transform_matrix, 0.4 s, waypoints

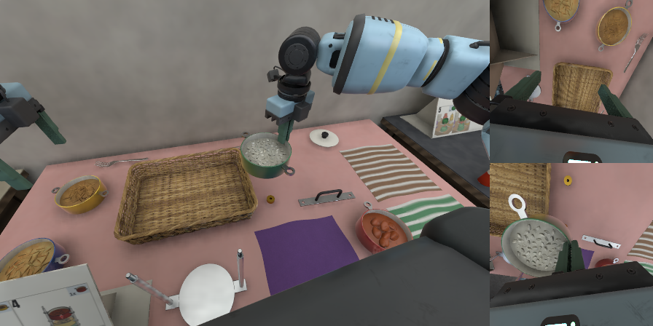R 520 -250 1044, 0 0 -100, 34 -94 0, 3. L 530 261 1112, 0 1 -100, 99 -16 0, 110. Base. Head -18 46. Camera 164 -25 1367, 66 -22 -72, -31 -95 0
right matrix: 0.940 0.342 0.004 0.520 0.342 -0.940 0.005 -0.250 0.006 -0.003 -1.000 1.044; gripper: 0.003
left matrix: 0.160 0.987 0.001 0.530 0.987 -0.160 0.007 0.261 0.007 0.000 -1.000 1.112; gripper: 0.110
base: 0.000 0.000 0.000
head: -0.316 0.800

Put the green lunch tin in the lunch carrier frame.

right matrix: 0.683 0.730 0.001 0.457 0.730 -0.683 0.006 -0.138 0.005 -0.004 -1.000 1.098; gripper: 0.000
left matrix: 0.160 0.987 0.002 0.530 0.987 -0.160 0.007 0.261 0.007 0.000 -1.000 1.112
